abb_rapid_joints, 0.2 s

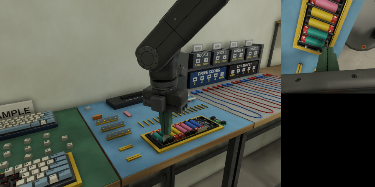R joints -33 24 111 -6 47 102, 391 120 60, 0 -8 -100, -91 -42 3, 1. Torso joints 429. Base. Camera 17 410 337, 82 -46 -34, -50 -87 -2
MoveAbsJ [-33.1,24.4,111.4,-5.5,46.8,102.2], vmax, fine, tool0;
g_MoveTo 0.5;
Set_torso [429.1];
Set_base [0.0,0.0,0.0];

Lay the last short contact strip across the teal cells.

MoveAbsJ [-32.0,24.6,111.9,-5.8,46.5,122.4], vmax, fine, tool0;
g_MoveTo 0.4;
Set_base [0.1,0.1,0.0];
